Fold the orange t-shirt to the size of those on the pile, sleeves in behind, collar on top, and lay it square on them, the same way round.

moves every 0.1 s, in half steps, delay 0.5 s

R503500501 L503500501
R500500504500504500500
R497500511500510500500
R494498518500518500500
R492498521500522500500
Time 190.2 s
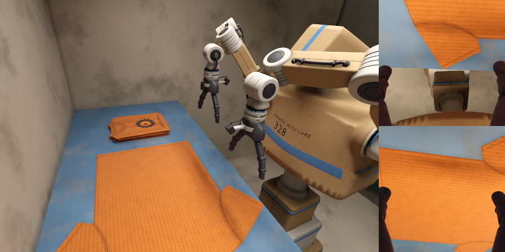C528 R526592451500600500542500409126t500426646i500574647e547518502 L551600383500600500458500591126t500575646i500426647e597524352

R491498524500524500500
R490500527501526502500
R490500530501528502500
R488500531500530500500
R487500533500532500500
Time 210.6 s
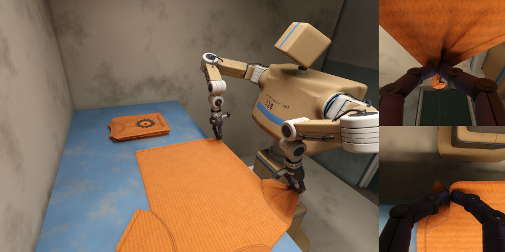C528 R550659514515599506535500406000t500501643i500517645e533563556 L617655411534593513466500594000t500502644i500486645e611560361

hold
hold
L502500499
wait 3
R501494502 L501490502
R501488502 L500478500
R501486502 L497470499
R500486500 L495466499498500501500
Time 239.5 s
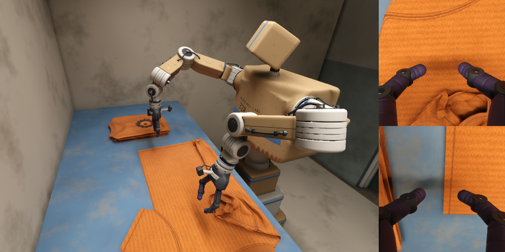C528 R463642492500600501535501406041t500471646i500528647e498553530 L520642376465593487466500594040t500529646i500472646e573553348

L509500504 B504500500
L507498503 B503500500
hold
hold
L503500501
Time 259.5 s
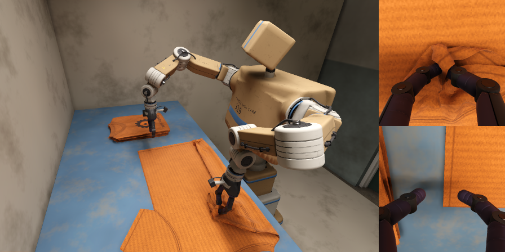C528 R459642490500600501535501406041t500471646i500528647e493553528 L537657384481598493465500594000t500508647i500494648e564561346

L478502490503500486500
L478502490505500485500
L478504490505500485500
L479504492506500487500
L481506492505500485500
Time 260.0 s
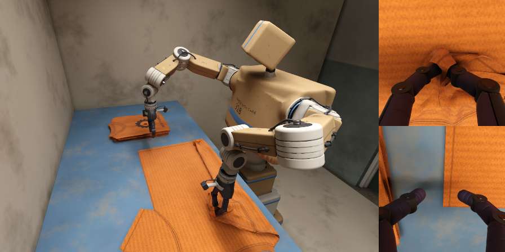C528 R459642490500600501535501406041t500471646i500528647e493553528 L532658382490599496466500594000t500508647i500494648e564562347

L484506493505500485500
L484506493505500485500
L488506496504500488500
L490508495504500488500
L492508495504500491500
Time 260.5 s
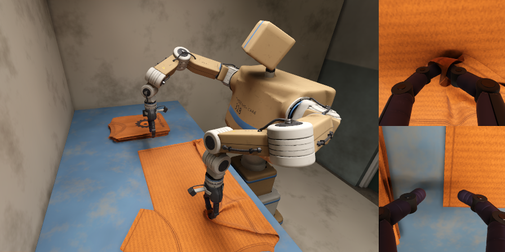C528 R458642490500600501535501406041t500471646i500528647e493553528 L527659380503600501466500594000t500508646i500494648e560563350

L495506499504500491500
L496506500503500493500
hold
hold
hold
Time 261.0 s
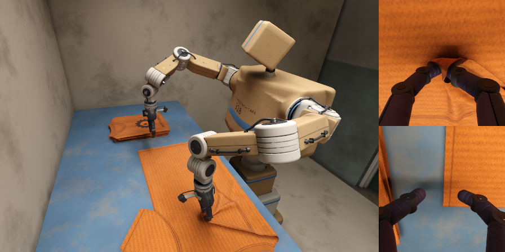C528 R459642490500600501535501406041t500471646i500528647e493553528 L523661378516599505466500594000t500508646i500494648e555565355

hold
hold
Lt500478487i500534477
Lt500495495i500510491
Lt500509499i500490498
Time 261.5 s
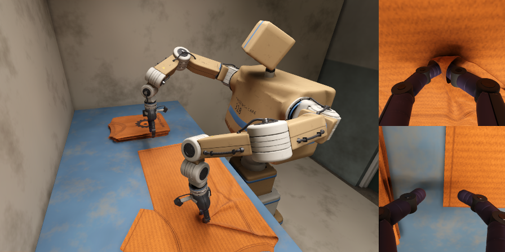C528 R459642490500600501535501406041t500471646i500528647e493553528 L522662378519598507466500594000t500508646i500494648e553566357

Lt500512500i500486499
Lt500513502i500485500
Lt500506501i500491501
Lt500501500i500497500
Lt500499500
Lt500497499i500503499
Lt500494499i500508498
Lt500492497i500512496
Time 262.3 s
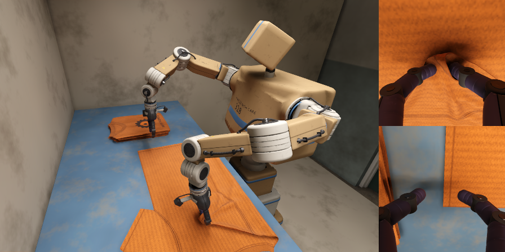C528 R459642490500600501535501406041t500471646i500528647e493553528 L522662378519598507466500594022t500520646i500481646e553566357

Lt500494498i500509497
Lt500498500i500503500
Lt500507502i500491503
hold
hold
Lt500502501
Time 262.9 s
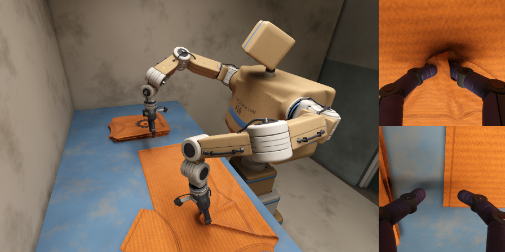C528 R459642490500600501535501406041t500471646i500528647e493553528 L522662378519598507466500594008t500513644i500489644e553566357

hold
hold
R499500498t500505500i500495500 L500492500498500504500t500503500i500496501
R497500495 L497486499497500507500
R495500491499500503500t500501500i500498500 L493482497496500509500
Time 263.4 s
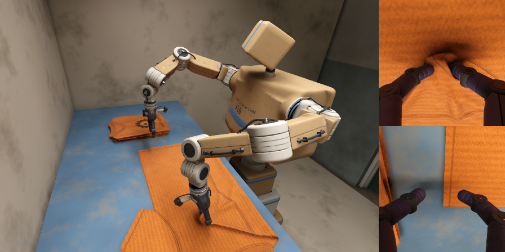C528 R459642490500600501535501406041t500471646i500528647e493553528 L522662378519598507466500594021t500519646i500482646e553566357

R495500491t500506498i500490497 L489480497496500512500i500499500
R494502490499500503500t500501500i500498500 L484476496495500515500
R492504491t500506499i500492498 L477476493493500516500
R491504489499500503500t500499501i500503501 L470476490494500518500
R491504489498500504500 L465476488494500518500e504480502
R491504489 L457476484492500519500
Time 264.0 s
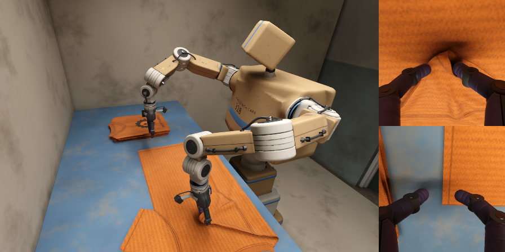C528 R457642489499600500535501406031t500475646i500523646e493553526 L520658378513599504466500594028t500522646i500478647e555563355

R491506489499500503500 L452478482491500520500
R490508487499500503500 L445480479492500521500
R490508487498500504500 L440482478492500521500
R491508489498500504500 L436484475492500521500
R491510489498500504500 L433486475492500521500
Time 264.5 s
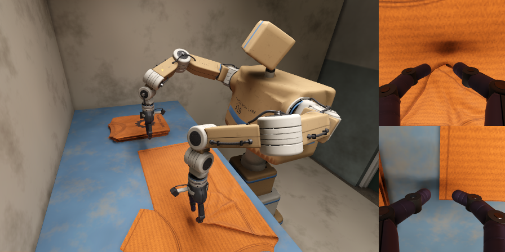C528 R455643486497600499535500406027t500477646i500521646e493555524 L513653375500600500466500594028t500523646i500478647e557560354

R493512488 L432490473493500523500
R493512488499500503500e498522485 L431494474493500523500
R493512488499500503500 L432498473492500521500
R492514491498500504500 L436500475492500521500
R492514491 L439504476492500521500
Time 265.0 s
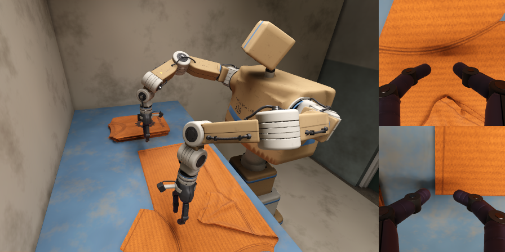C528 R452646483495600498535500406029t500477646i500522646e493557520 L497648369482598493465501594028t500523646i500478647e556558356

R494514490499500503500 L442508477492500521500
R494516490499500503500 L445514479492500521500
R495514491 L451516481492500521500
R494514494498500504500 L458518485492500519500e494540501
R496514493 L467520487494500518500
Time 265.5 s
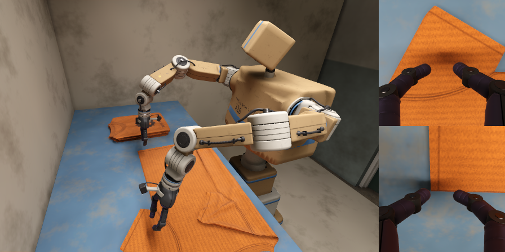C528 R449650479492600497535500406029t500477646i500522646e493562517 L477648362463592486465500594028t500523646i500478647e552562360

R496514493499500503500 L472522489496500516500
R496512493499500503500 L476522491495500515500
R499512494 L482520494494500513500
R498510497 L488518496496500512500
L495512496
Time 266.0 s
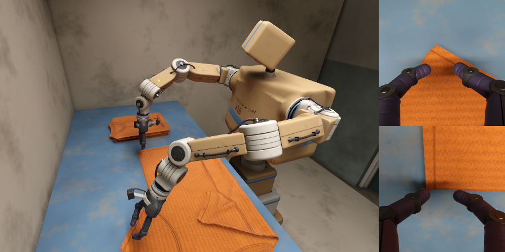C528 R447654477490599496535500406029t500477646i500522646e493565514 L464652357449584481465500594028t500523646i500478647e550570361

L499504498
hold
hold
hold
R503500501
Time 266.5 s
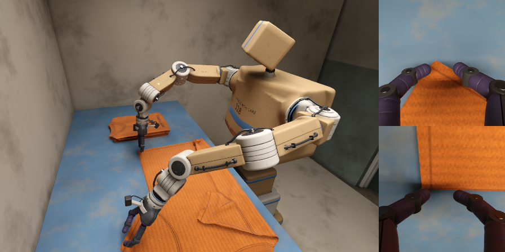C528 R446657475489599496535500406029t500477646i500522646e493568512 L459657355441577478465500594028t500523646i500478647e549576362

R503504501 L501502502
R501508502501500502500 L501508502
R502510503 L503512501498500501500
R502512503 L503512501
R503512501498502501500 L503510501
R503510501 L502510499
R501510502 L502510499
R501510502 L503512501
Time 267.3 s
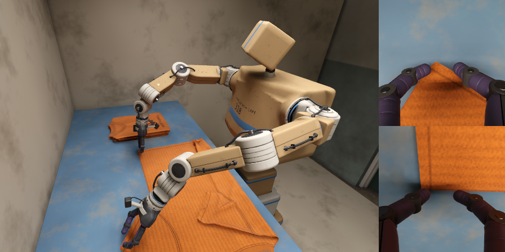C528 R446657476489599496535500406029t500477646i500522646e493569512 L459657355440577478465500594028t500523646i500478647e549577362

R501512502 L503512501
R504512502 L503510501
R504510502 L501510502
R502510503 L501510502
R501510502 L503510501
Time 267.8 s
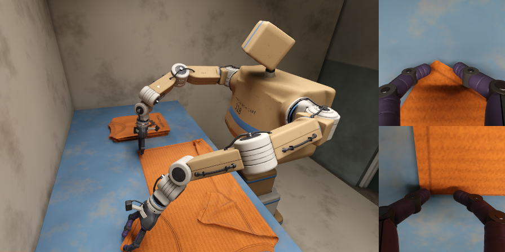C528 R445661476488599496534500406029t500477646i500522646e493571512 L459661354440577477465500594028t500523646i500478647e549580363

R503498501t500499500 L503498501
hold
Rt500498500
hold
Rt500499501
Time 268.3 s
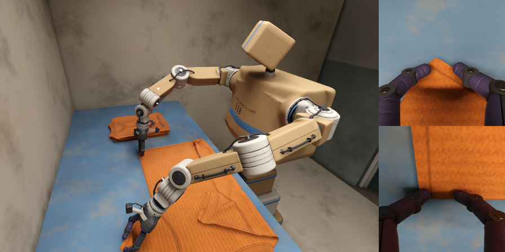C528 R445663476488599496534500406028t500478646i500523646e493573512 L459663354440576477465500594027t500522646i500478647e549581363

Rt500499501
L503500501
R503502501 L503502501
R503504501 L503506501
L503508501
R501504502
hold
L503506501t500501501
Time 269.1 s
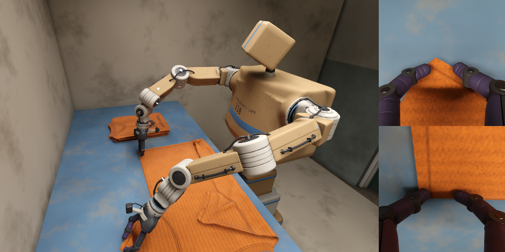C528 R445663476488599496534500406030t500476646i500523646e493572512 L459663354440577477465500594027t500522646i500478647e549581363

R503506501
L503506501500500500500
Ri500501501
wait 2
Rt500504500i500495500 Lt500495500i500505500
R501504502t500505500
Ri500495500 Lt500495500i500505500
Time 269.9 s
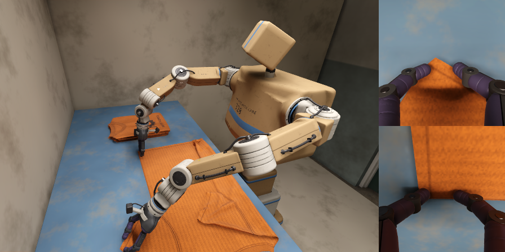C528 R445663476488599496534500406029t500477646i500523646e493573511 L459663355439576478465500594027t500522646i500478647e549581363

R503504501t500505500i500495500 Lt500494500i500505500
Rt500504500i500495500 Li500505500
Rt500504500i500495500 Lt500494500i500505500
Rt500504500i500495500 Lt500494500i500505500
Rt500504500i500495500 L505506497t500493499i500505500
Rt500504500i500495500 Lt500493499i500506500
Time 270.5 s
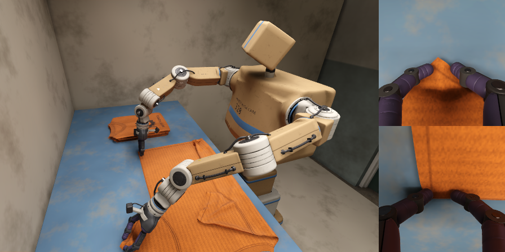C528 R445663476488599496534500406020t500481646i500518647e493573512 L459663355439576478465499594019t500518646i500483647e549581363

Rt500504500i500495500 Lt500493499i500506500
Rt500504500i500495500 Lt500494500i500506500
Rt500504501i500495500 Lt500494500i500506500
Rt500504501i500494500 Lt500493499i500507499
R501506502t500505500i500499499 Lt500494498i500507497
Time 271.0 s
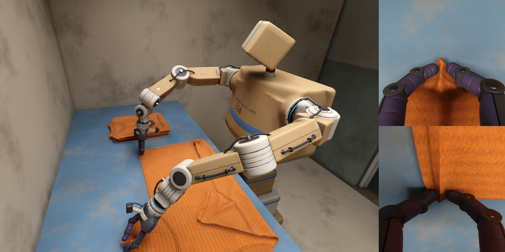C528 R445663476488599496534500406008t500488646i500512647e493573512 L459663355439576478465499594005t500511646i500489647e549581363

Rt500505498i500492497 L503506498t500483491i500524487
R503506501t500516492i500475487 Lt500473484i500537475
Rt500524485i500462476 Lt500468480i500543468
Rt500528482i500458470
Lt500469480
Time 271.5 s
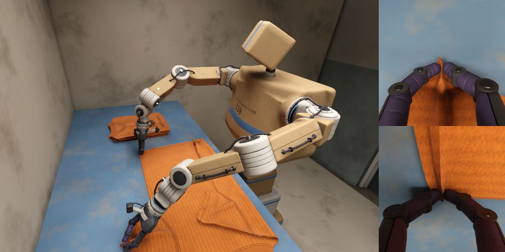C528 R445663476488599496534500406001t500492647i500510648e493572512 L459663355439576478465500594001t500509648i500491648e549581363

hold
hold
L503506498i500543469
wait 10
R504500502499500503500 L506492499
R507494503499500505500 L507478500498500501500
R508486502499500505500 L508462502498500504500
R508480502497500507500 L512452504498500504500t500474485i500537476
R509478504498500508500 L518450506499500505500t500480490i500529484
R513480506496500509500 L519448508499500505500t500483492i500524488
R515478505496500509500 L524446509499500505500
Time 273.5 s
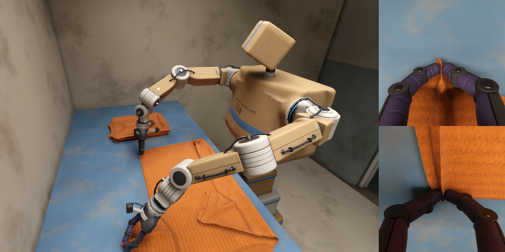C528 R445663476487599495534500406000t500493646i500510647e492572514 L459662355440576478465500594000t500508647i500492648e549580362

R516480507496500509500 L528446511498500504500
R518478506496498509500 L533446513498500504500
R522480505496498509500 L538448517497500507500t500480490i500528485
R523482507496500509500 L544452518497500507500t500477488i500532481
R526482508496500512500 L546454519499500505500t500475486i500535478
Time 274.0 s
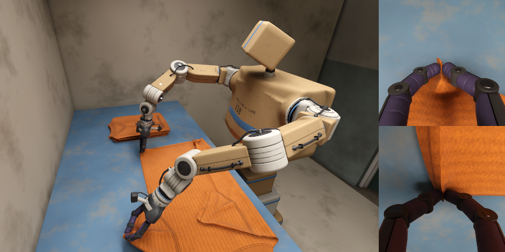C528 R447658477480598493534500406000t500493646i500510647e491567522 L462650356436573476465500594000t500508647i500492648e554571356

R526484508496500512500 L549458519499500505500t500472483i500539474
R526486508496500509500 L553462522499500505500t500470481i500542470
R527488510496500509500 L558466523498500504500t500469480i500543469
R530490510496500509500 L558470523498500504500
R530492510496500509500 L558476523498500504500
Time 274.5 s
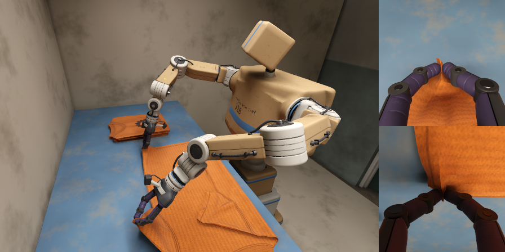C528 R452653478472595490535500406000t500493646i500510647e491562531 L472637359432569475465500594000t500508647i500492648e561562349

R527494510496500509500 L558482523499500505500
R526494508498500508500 L556484523499500505500e502476508
R526496508497500507500 L553490522498498504500e493474516
R523498507497500507500 L547492520497498502500
R519500508499500505500 L541494517498500501500
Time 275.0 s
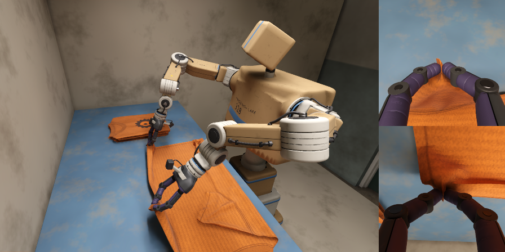C528 R458650480463592487535500406000t500493646i500510647e491560537 L486628365429566474466500594000t500508647i500492648e567556346

R512498504 L525496511498500501500
L511500503t500471482i500540472
Lt500477487i500533480
R503500501 Lt500483491i500525487
Lt500483492i500524488
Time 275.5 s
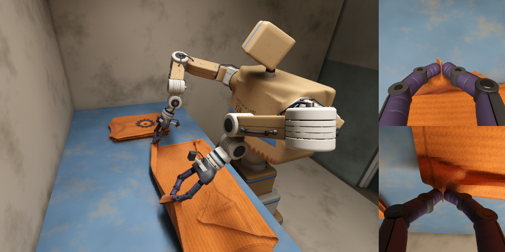C528 R464649482457589484535500406000t500493646i500510647e492560539 L499625370427562473466500594000t500508647i500492648e567550348

hold
R500500500
R497500499 L497500499 B498500500
R493500497 L495500499 B496500500
R492498498 L492498498 B494500500
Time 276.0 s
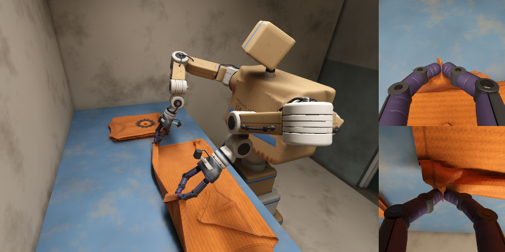C528 R465649482456588484535501406000t500493646i500510647e492560539 L501625371426562472465501594000t500508647i500492648e567550349

R488498496 L488498496 B492500500
R485500495 L485500495 B491500500
R481500492e500496493 L484500493 B489500500
R479498492 L480498494 B488500500
R479498492 L477498493 B487500500
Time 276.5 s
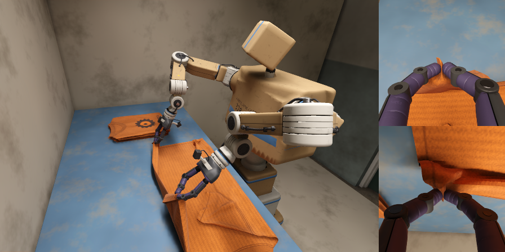C528 R465649482456589484535501406000t500493646i500510647e493560539 L501625371426562472465501594000t500508647i500492648e568550349

R476500491 L476498491 B486500500
R473500490 L473500490 B485500500
R473498490 L473500490 B484499500
R470498490 L470500490 B483499500
R470498490498500501500 L469498488 B482500501
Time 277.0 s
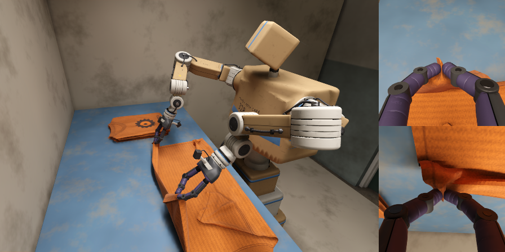C528 R465649482456589484535501406000t500493646i500510647e498560539 L501625371427562472465501594000t500508647i500492648e574552350

R470498490 L472498489 B483500501
R469500488 L469500488 B482500500
R469500488 L470498490 B483500500
R470498490 L470496490 B483500500
R469498488 L470498490 B483500500
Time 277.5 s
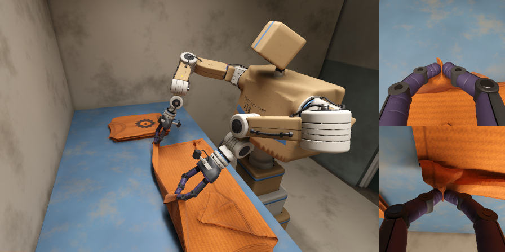C528 R465649482456589484535501406000t500493646i500510647e505561540 L500625371427562472465501594000t500508647i500492648e581555352

R473498490 L473498490 B484500500
R476498491 L476500491 B485500500
R476500491 L476500491 B486499500
R477500493 L477498493 B487499500
R480498494 L480496494 B488500500
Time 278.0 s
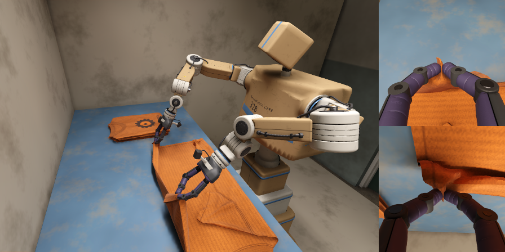C528 R465649482456589484535500406000t500493646i500510647e512563539 L501625371427562472465501594000t500508647i500492648e587556355

R484498493 L482498494 B490500500
R487498494 L487500494 B491500500
R487500498 L488500496 B493500500
R492500498 L493498497 B494500500
R496498498 L496498498 B496500500
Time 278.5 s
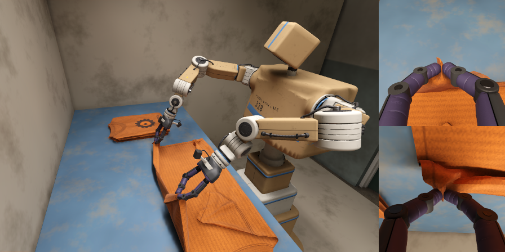C528 R465649482456588484535500406000t500493646i500510647e519565538 L501625371427562472465501594000t500508647i500492648e592558359

hold
R500500500
hold
R501498502
hold
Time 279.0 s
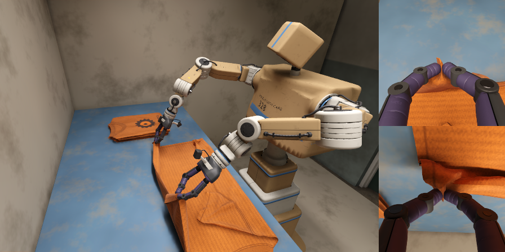C528 R465649482456588484535500406000t500493646i500510647e523566536 L501625371427562472465501594000t500508647i500492648e595559362

hold
hold
hold
R507498503 L513498506499500503500
R511498503499500503500 L527500510498500504500
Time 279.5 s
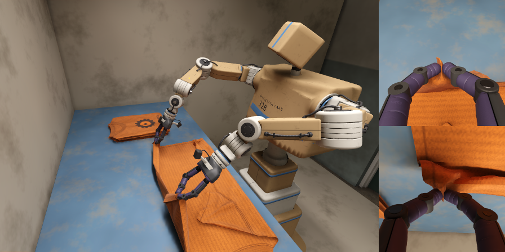C528 R465649482456588484535500406000t500493646i500510647e524566536 L501625371426562472465501594000t500508647i500492648e595559362

R515498505499500505500 L536500513499500505500
R518500506498500504500 L540502516499500505500
R516500507498500504500 L544504518497500507500
R516500507499500505500 L546508519497500507500
R520502506497500507500 L549512519498500508500
R521502508497500507500 L551514518496500509500
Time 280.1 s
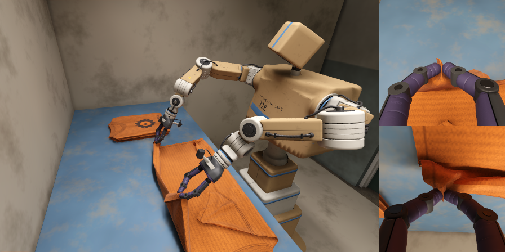C528 R466649482455588484535500406000t500493646i500510647e523565538 L504625372425560472465501594000t500508647i500492648e597559360

R521504508497500507500 L553518522496500509500
R521506508499500505500 L553522522496500509500
R523508507499500505500 L554526519496500509500
R521508508497500507500 L551528518496500509500e479522512
R517506509 L540524516497498507500e471526518
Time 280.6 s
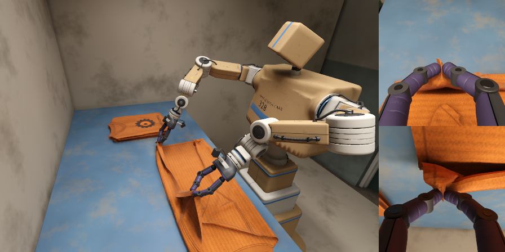C528 R470649484451585482535500406000t500493646i500510647e523565543 L515627376422555471465500594000t500508647i500492648e600560357

R511504507499500503500 L526518512498498504500t500481491i500526486e473532517
R508502502499500503500 L519514508498500504500t500482491i500525487e485540509
R508506502499500503500 L516518518499502503500t500483492e500580496
R508502502 L514514520502502503500e538632475
R509502504498500504500 L524516504499498505500e566638467
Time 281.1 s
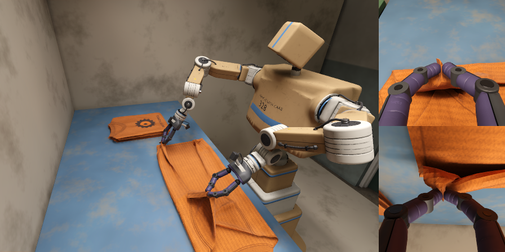C528 R475650485447582480535500406000t500493646i500510647e523566546 L527632381418548470466500594000t500508647i500492648e598565357

R516510507499500505500 L535528495494498509500t500480490i500528485e553596484
R518508506497500507500 L541532506493498511500t500477487i500532481e522548498
R518512506497500507500 L538538517495500510500t500478488i500531482e496522509
R516512507497500507500 L535542516496500509500t500483492i500524488e486514515
R513512506499500505500 L531542512498500508500e479512520
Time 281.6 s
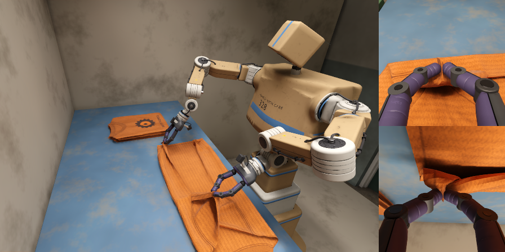C528 R477651486445581480535500406000t500493646i500510647e523566547 L532636385416546471466499594000t500508647i500492648e598582357

R512512504498500504500 L525538511498500508500e477510521
R511512503498500504500 L522536510497500507500e477510521
R510512505499500505500 L519534508497500507500e480512521
R508508502 L515530505e479512520
R505506501499500503500 L511522503499500503500e486508515
